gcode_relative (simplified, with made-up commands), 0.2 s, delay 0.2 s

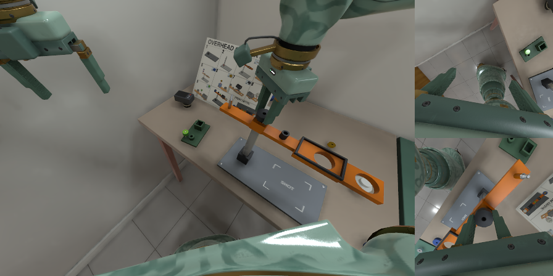R 385 -200 239, 1 1 -100, 100 5 1, 35. L 472 218 301, 0 0 -100, 0 -100 0, 110. Base. Camera 159 -14 471, 60 -11 -79, -19 -98 0

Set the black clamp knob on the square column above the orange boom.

T1 G91 G1 X-0.5 Y0.0 Z-0.1 A0.3 B0.2 C-23.4 S24.5
